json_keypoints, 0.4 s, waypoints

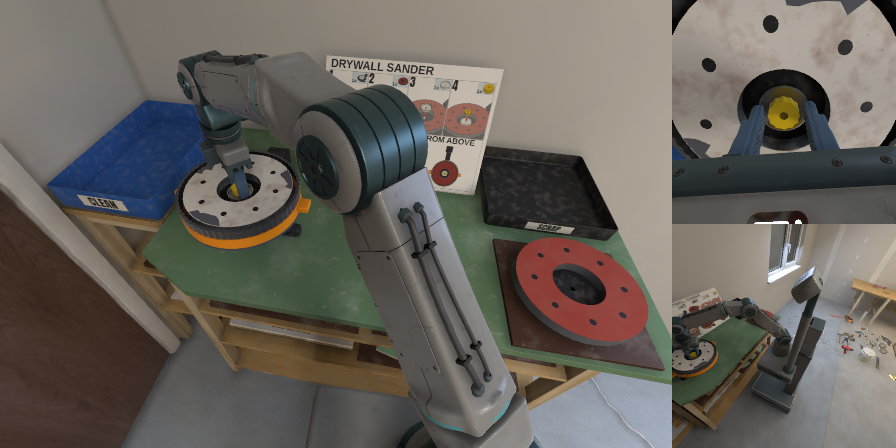R 481 434 136, 0 0 -100, -76 -65 0, 40. Base. Head 8 48. Camera 1 161 591, 66 9 -75, 14 -99 0
{"arm": {"points": [481.1, 434.0, 255.7, 503.7, 453.8, 135.8, 458.5, 414.7, 135.7]}, "base": [0.0, 0.0, 0.000], "head": [0.140, 0.844]}

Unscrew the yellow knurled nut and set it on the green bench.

{"arm": {"points": [481.6, 433.2, 256.0, 509.9, 426.0, 135.9, 452.2, 441.6, 136.2]}, "base": [0.2, 0.0, 0.000]}
